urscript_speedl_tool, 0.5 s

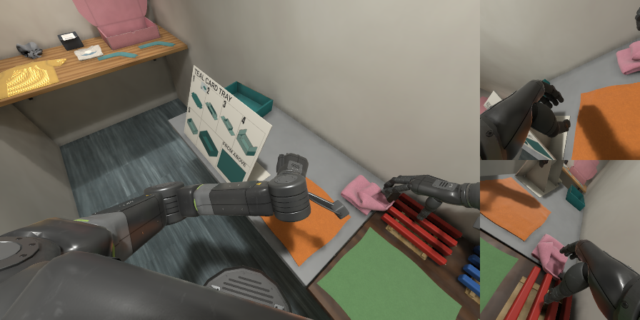R 498 553 259, -3 100 4, -61 -5 79, 95, tips 15 -7 125, 21 103 125, 4 104 126, -13 102 121, -28 101 104. L 149 488 308, 3 96 28, -38 27 -88, 40, tips 15 -19 124, 21 -74 125, 4 -75 125, -13 -75 121, -27 -76 109. Base. Head 14 52. Camera 1442, 0 79 61, 100 0 0

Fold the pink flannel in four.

speedl(in_tool([0.001, 0.037, -0.030, 0.09, 0.00, 0.00]), a=5) # right
rq_move(38) # right
set_thumb([0.000, -0.011, -0.004]) # right
set_index([0.000, -0.001, -0.003]) # right
set_middle([0.000, -0.009, -0.004]) # right
set_ring([0.000, -0.015, 0.000]) # right
set_little([0.002, -0.010, 0.006]) # right
speedl(in_tool([0.000, 0.000, 0.000, 0.00, 0.00, 0.00]), a=5) # left
rq_move(150) # left
set_thumb([0.000, 0.000, 0.000]) # left
set_index([0.000, 0.000, 0.000]) # left
set_middle([0.000, 0.000, 0.000]) # left
set_ring([0.000, 0.000, 0.000]) # left
set_little([0.000, 0.000, 0.000]) # left
set_base([0.000, 0.000, 0.000])
set_head([0.00, 0.00])
